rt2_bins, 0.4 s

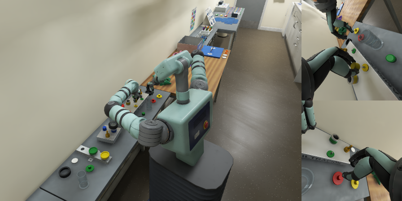R 519 -337 896, 1 0 -100, 95 -31 1, 37, tips 13 14 104, 18 64 105, 3 64 105. L 534 -180 897, 19 6 -98, -24 97 1, 16, tips 12 -24 104, 17 -54 105, 3 -52 105. Base. Camera -326 794 1764, 49 -67 -56, -80 -60 2

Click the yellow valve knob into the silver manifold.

0 128 128 128 128 128 128 137 128 128 128 128 128 128 128 128 128 128 125 123 127 127 127 250 128 128 128 128 128 128 128 128 128 128 128 128
